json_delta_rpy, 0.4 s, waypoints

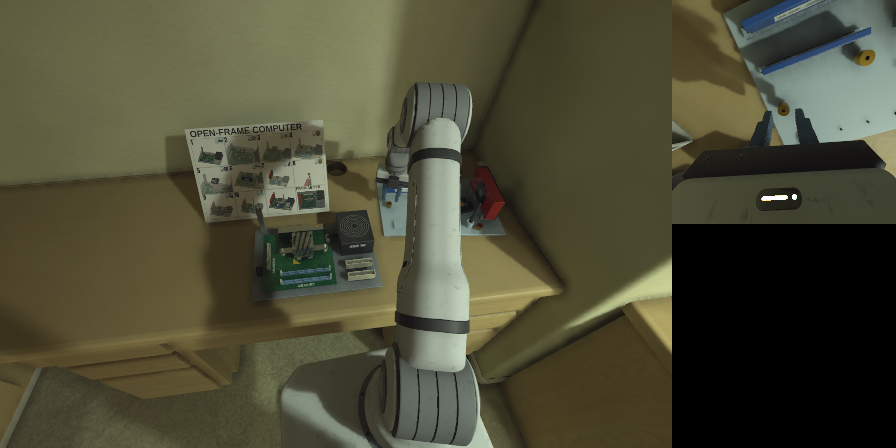R 668 -179 58, -1 -1 -100, -42 -91 1, 32. Camera -1 136 778, 63 -12 -77, -19 -98 0

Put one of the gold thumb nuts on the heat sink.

{"arm": {"position": {"x": -1.0, "y": 1.8, "z": -32.1}, "rotation": {"roll": 0.0, "pitch": 0.0, "yaw": -0.5}}}
